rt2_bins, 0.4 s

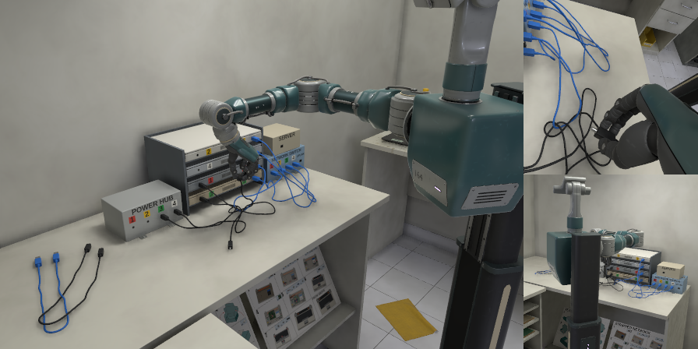R 464 -390 162, 20 -16 -97, -98 -12 -18, 8, tips 15 36 124, 23 59 125, 6 58 125, -10 43 56, -22 42 51. Base. Camera 590 757 639, -15 -91 -38, -99 17 -1

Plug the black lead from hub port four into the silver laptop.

0 161 116 129 127 123 204 255 129 131 126 128 126 128 128 126 128 128 128 128 128 128 128 128 128 128
